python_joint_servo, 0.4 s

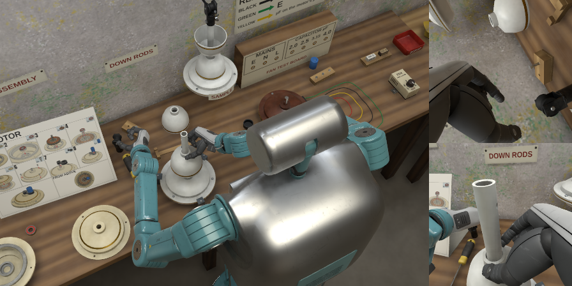R joints 54 14 -84 112 5 -71 121, 409 123 1074, 12 69 -71, 99 -16 1, 16, tips 15 25 124, 15 67 125, 6 45 63. L joints 19 26 -25 90 0 -28 -42, 601 271 998, 77 48 -42, -53 85 0, 27, tips 15 -18 125, 15 -76 125, 7 -43 74. Torso joints 455. Base. Camera -373 444 2452, 47 -26 -84, -46 -89 1
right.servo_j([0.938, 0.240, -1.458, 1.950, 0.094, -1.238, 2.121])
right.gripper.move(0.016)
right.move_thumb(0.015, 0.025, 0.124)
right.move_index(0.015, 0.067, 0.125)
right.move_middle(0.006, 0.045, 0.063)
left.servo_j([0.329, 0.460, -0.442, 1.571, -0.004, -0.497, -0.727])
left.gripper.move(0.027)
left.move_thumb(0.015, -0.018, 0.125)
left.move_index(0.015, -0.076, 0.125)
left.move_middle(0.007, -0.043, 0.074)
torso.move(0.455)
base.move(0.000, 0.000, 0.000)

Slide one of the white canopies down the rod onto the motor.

right.servo_j([0.842, 0.240, -1.522, 1.804, -0.044, -1.085, 2.176])
right.gripper.move(0.000)
right.move_thumb(0.016, 0.042, 0.120)
right.move_index(0.018, 0.050, 0.120)
left.servo_j([0.330, 0.460, -0.442, 1.572, -0.004, -0.498, -0.727])
left.move_thumb(0.016, -0.018, 0.124)
left.move_index(0.015, -0.075, 0.125)
left.move_middle(0.007, -0.044, 0.074)
